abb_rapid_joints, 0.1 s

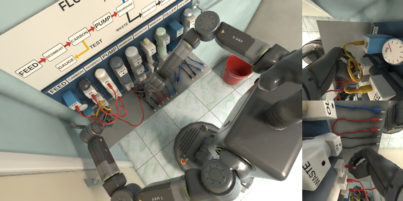R joints 94 8 -115 90 -119 50 65, 540 81 143, 80 49 -36, -27 -23 -93, 7, tips 14 36 123, 24 57 125, 5 60 125, -10 41 61, -21 40 54. L joints 58 51 -59 77 -90 62 -51, 591 265 144, 46 -83 -32, 4 -34 94, 7, tips 13 -37 123, 24 -56 124, 7 -62 125, -10 -41 62, -21 -39 55. Torso joints 378. Base. Camera 150 279 972, 31 -23 -92, -79 -61 -11
T_ROB_R: MoveAbsJ [94.2,7.6,-115.1,89.6,-119.1,49.5,65.2], vmax, fine, tool0;
T_ROB_R: g_MoveTo 7.2;
T_ROB_R: Set_thumb [14.1,36.2,123.1];
T_ROB_R: Set_index [23.8,57.0,125.0];
T_ROB_R: Set_middle [5.2,59.8,125.1];
T_ROB_R: Set_ring [-10.1,41.0,60.7];
T_ROB_R: Set_little [-21.4,40.3,54.5];
T_ROB_L: MoveAbsJ [57.8,51.3,-58.8,76.9,-89.6,61.8,-50.8], vmax, fine, tool0;
T_ROB_L: g_MoveTo 6.6;
T_ROB_L: Set_thumb [13.0,-37.3,123.0];
T_ROB_L: Set_index [24.2,-56.4,124.1];
T_ROB_L: Set_middle [6.8,-61.5,125.3];
T_ROB_L: Set_ring [-9.8,-40.9,61.8];
T_ROB_L: Set_little [-21.5,-39.3,54.7];
Set_torso [378.1];
Set_base [0.0,0.0,0.0];

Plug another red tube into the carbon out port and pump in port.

T_ROB_R: MoveAbsJ [93.3,0.5,-114.0,86.3,-120.1,60.6,81.9], vmax, fine, tool0;
T_ROB_R: g_MoveTo 23.3;
T_ROB_R: Set_thumb [15.2,27.2,124.1];
T_ROB_R: Set_index [23.8,67.0,125.0];
T_ROB_R: Set_middle [6.2,66.8,125.1];
T_ROB_R: Set_ring [-10.4,40.2,65.0];
T_ROB_R: Set_little [-20.5,39.1,58.8];
T_ROB_L: MoveAbsJ [54.5,52.4,-56.7,77.8,-84.9,59.0,-43.8], vmax, fine, tool0;
T_ROB_L: g_MoveTo 23.7;
T_ROB_L: Set_thumb [15.9,-26.3,125.0];
T_ROB_L: Set_index [24.2,-67.4,126.1];
T_ROB_L: Set_middle [5.8,-65.5,125.3];
T_ROB_L: Set_ring [-9.9,-40.7,65.1];
T_ROB_L: Set_little [-21.9,-39.8,56.5];
Set_torso [379.5];
Set_base [-0.1,0.0,0.0];
